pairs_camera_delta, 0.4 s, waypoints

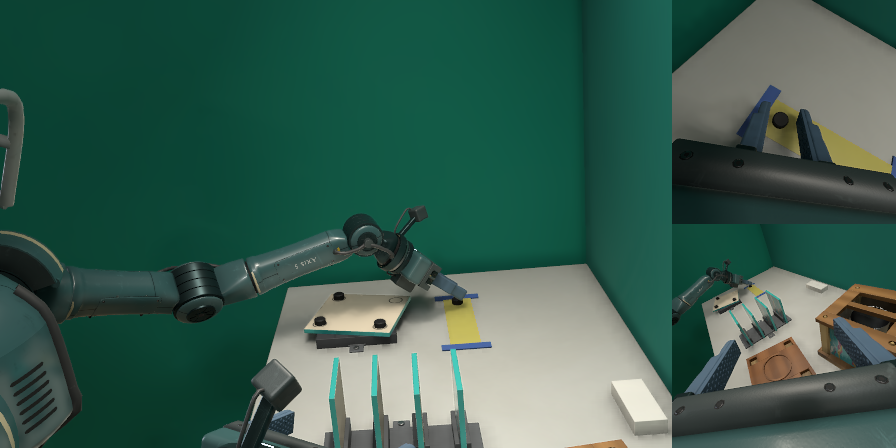R 4 186 708, 52 -3 86, 85 12 -51, 110. L 213 117 1499, 80 47 36, 27 25 -93, 32. Base. Camera 625, -11 -95 -31

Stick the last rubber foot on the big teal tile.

R: position x=+0 y=+0 z=+0 | L: position x=+5 y=+10 z=+5 | base forward=+0 left=+0 turn_left=+0.0
